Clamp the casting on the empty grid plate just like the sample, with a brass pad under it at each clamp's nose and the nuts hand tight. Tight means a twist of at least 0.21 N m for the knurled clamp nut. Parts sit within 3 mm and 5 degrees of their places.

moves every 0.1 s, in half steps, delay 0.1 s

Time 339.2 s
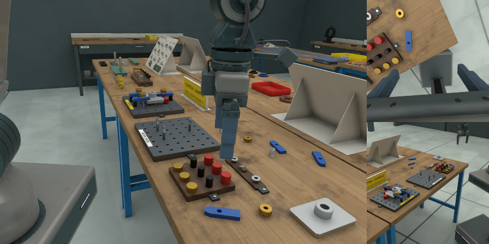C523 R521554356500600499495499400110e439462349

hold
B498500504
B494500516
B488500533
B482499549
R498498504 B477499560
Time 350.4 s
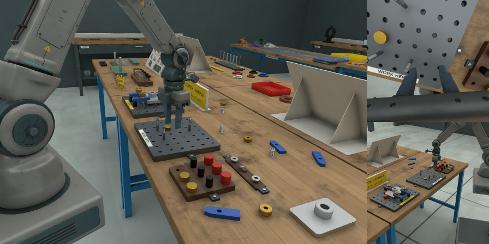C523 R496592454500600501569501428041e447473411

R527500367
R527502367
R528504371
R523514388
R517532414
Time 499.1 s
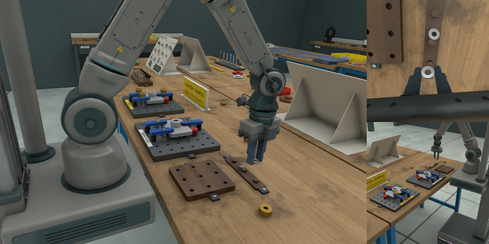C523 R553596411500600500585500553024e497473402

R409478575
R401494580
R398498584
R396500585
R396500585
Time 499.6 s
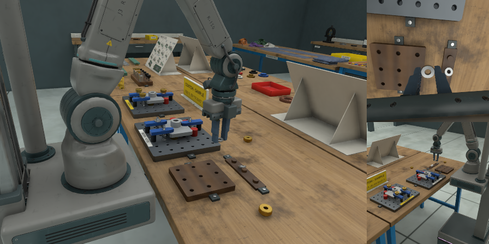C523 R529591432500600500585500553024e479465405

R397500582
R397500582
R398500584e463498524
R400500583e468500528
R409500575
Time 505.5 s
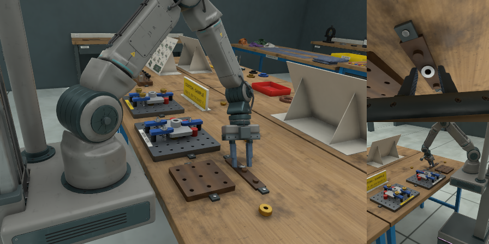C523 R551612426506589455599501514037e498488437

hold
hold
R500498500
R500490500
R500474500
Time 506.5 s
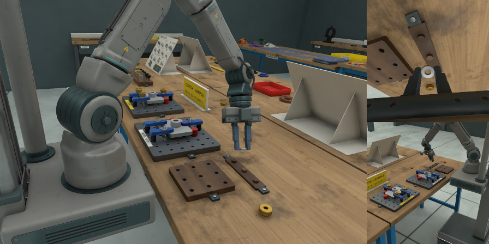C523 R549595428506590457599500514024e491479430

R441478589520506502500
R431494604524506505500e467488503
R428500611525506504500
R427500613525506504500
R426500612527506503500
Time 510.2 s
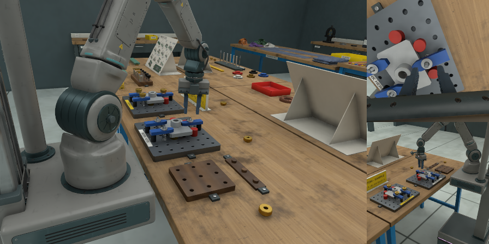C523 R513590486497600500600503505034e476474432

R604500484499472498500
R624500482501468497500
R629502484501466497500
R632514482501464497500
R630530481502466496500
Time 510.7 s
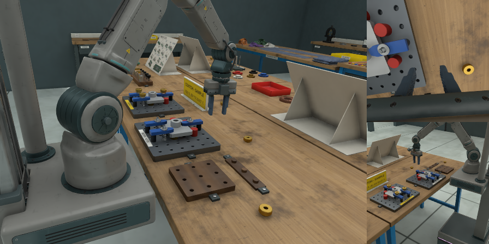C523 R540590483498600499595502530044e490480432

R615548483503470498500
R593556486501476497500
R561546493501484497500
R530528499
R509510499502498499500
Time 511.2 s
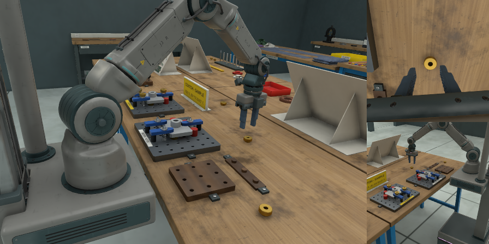C523 R567601478500600499585501552044e508494433

hold
hold
hold
R499522498
R499542498
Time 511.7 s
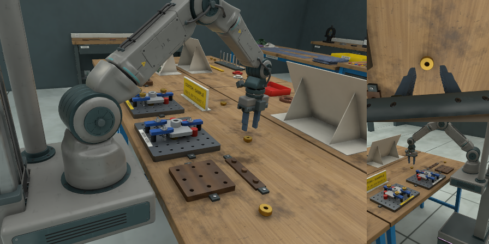C523 R568603478500600500585500553044e510495433

R498552497
R499544498
R497534499
R500522500
R500510500
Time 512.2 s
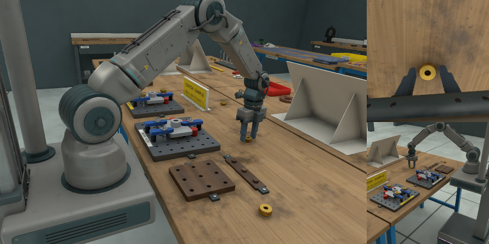C523 R568614478500600500585500553044e513500435

R500502500499498498460
R500500500499498498460
R500500500500500500469
hold
R500498500
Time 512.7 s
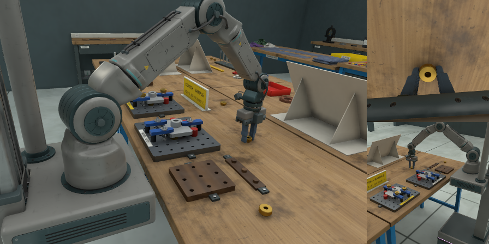C523 R568615478500600500584500554031e513501435

R500490500
R497474499500498500500
R488446500500490500500
R474422503500476500500e465450483
R447410508500452500500
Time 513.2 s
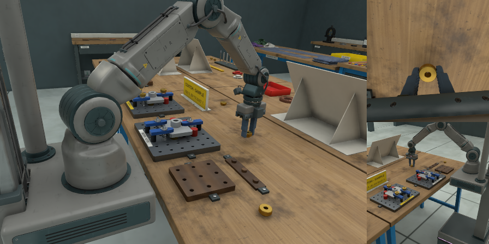C523 R566607478500600500582500558031e511497434

R420414514500430500500
R402436515500412500500
R393464515500400500500
R392486516498396501500
R390496517498398501500
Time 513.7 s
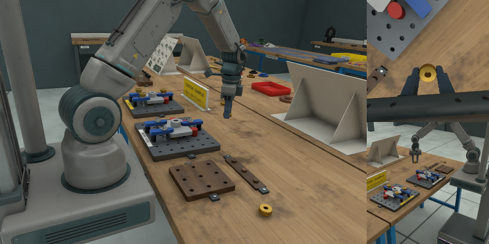C523 R543591482501600500522499598031e499482426

R390500517500398500500
R392500516500400500500
R406500513500412500500
R424500512500428500500e478488499
R451500507500452500500
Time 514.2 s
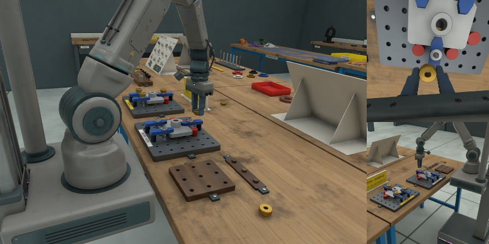C523 R516591486501600500439500579031e492476422

R472498504500476500500
R491500501499492503500
R497500499
R500500500500500500500
hold
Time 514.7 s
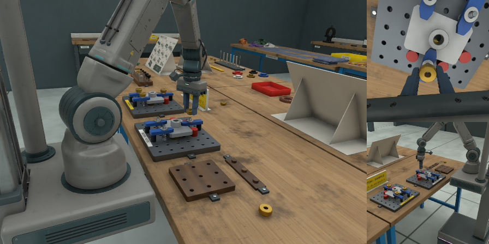C523 R511591487500600500427500568031e490475422

hold
R503508501
R503516501
R503516501
R500510500
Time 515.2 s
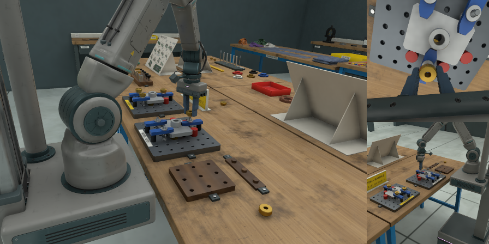C523 R511593487501600500426500568031e490476423

R499510498
R499512498
R500512500
R500508500501506502500
R500502500501534502500
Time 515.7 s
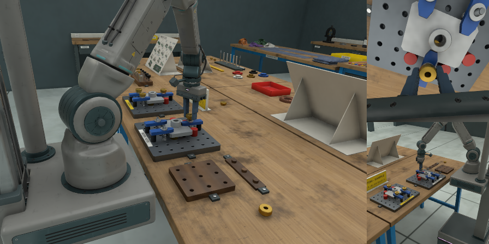C523 R511596487500600500427500568031e492477425

R502502499500568500500
R502502499500594500500
R502502499500608500500
R500502500500614500500
R500502500501616502500
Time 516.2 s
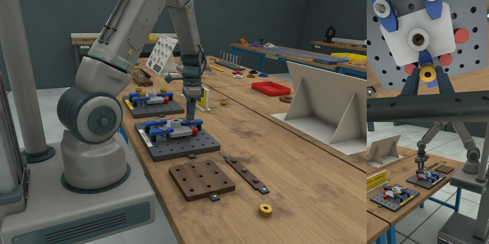C523 R511596487500600500491500600031e487476427

R500502500501616502500e468498521
R502502499500616500500
R502502499500614500500
R502502499500614500500
R502502499500616500500
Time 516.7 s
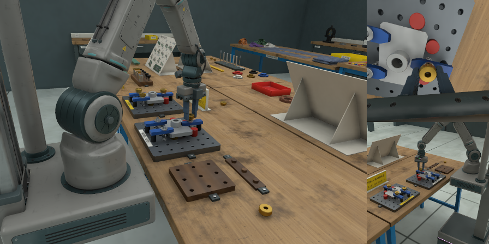C523 R511596487500600500582500558031e479475432

R502502499500616500500
R502502499498614501500
R502504499501614502500
R502504499501616502500e470506524
R502504499499616503500
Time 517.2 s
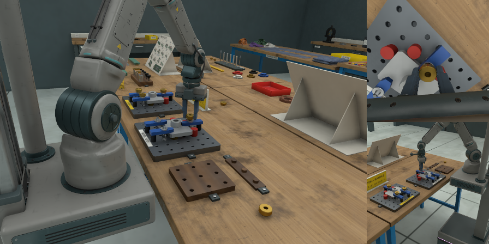C523 R511596487500600500591500458031e473475436

R502504499498614501500
R502504499498614501500
R502504499500614500500
R502504499500614500500
R502504499500614500500
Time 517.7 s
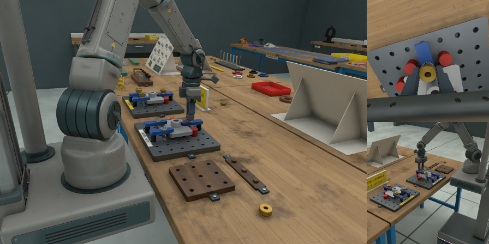C523 R511596487500600500509500400031e464477442

R502504499500616500500e465516527
R502504499499616503500
R502504499499614503500
R502504499498614501500
R502504499498614501500
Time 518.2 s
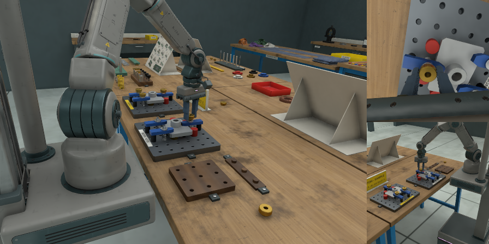C523 R511596487500600500418500442031e456480447

R502504499498614501500e461526532
R502504499498616501500
R502504499498616501500
R502504499498612501500
R502504499498602501500
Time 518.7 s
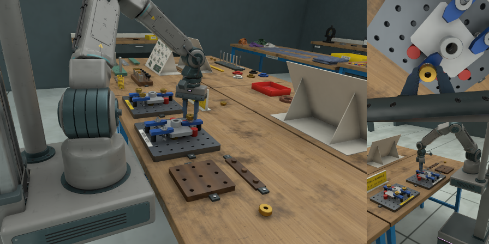C523 R511596487500600500414500551031e445487456

R502504499498586501500
R502504499500552500500
R500504500500520500500
hold
hold
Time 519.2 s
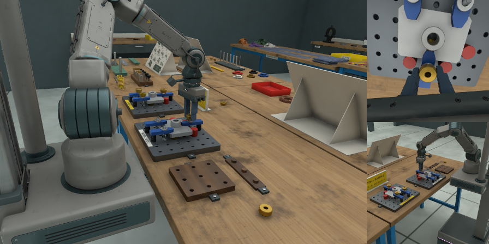C523 R511596487500600500442500581031e441491458

R500500500500500500500
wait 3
R500502500500462500511
R500504500500424500500
R502504499500398500500
R500500500500388500500
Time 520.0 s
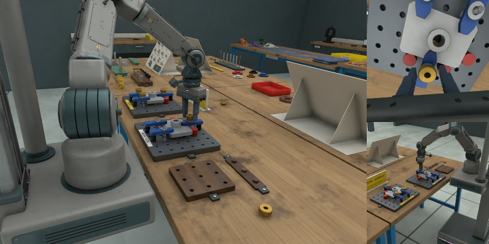C523 R511597487500600500423500563042e444489457

R500498500500382500500
R500500500500380500500
R502500499502380499500
R500500500502382499500e532482475
R500498500500382500500
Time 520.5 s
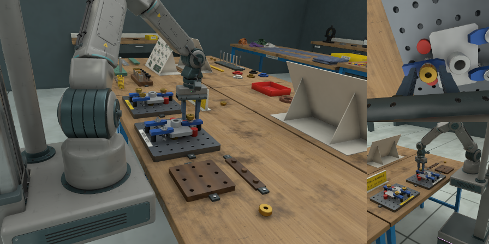C523 R511597487500600500407500463042e454482449

R500500500500380500500
R502498499500380500500
R501500497500382500500
R498498501502382499500
R500500500500382500500
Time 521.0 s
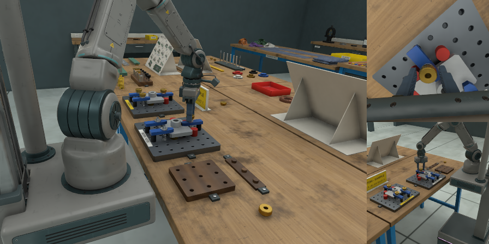C523 R511597487500600500490500401042e463478443

R499498498500382500500
R500500500500380500500e528494484
R500500500500380500500
R500500500500382500500
R502500499500382500500
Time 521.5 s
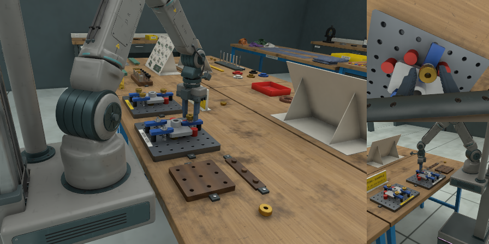C523 R511597487500600500583500445042e471476438

R501500497500382500500
R500500500502380499500
R500500500502380499500
R500498500500382500500e523500484
R500500500500384500500
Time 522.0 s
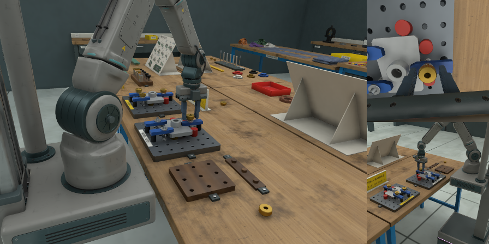C523 R511597487500600500587500549042e479475433

R500500500500394500500
R501500497500416500460
R499500498500480500460
R498500501500550500467
R498500501500594500500
